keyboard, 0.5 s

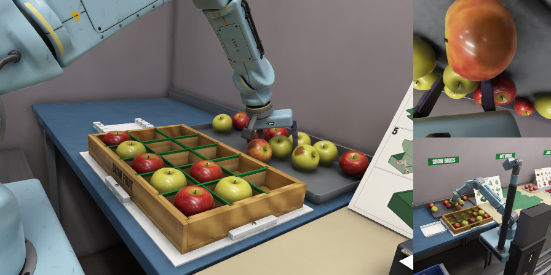R 176 255 793, 31 93 20, -93 24 29, 72. Base. Camera 299, 2 30 95, 100 -8 0

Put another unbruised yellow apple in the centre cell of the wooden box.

> d4 f4 x10
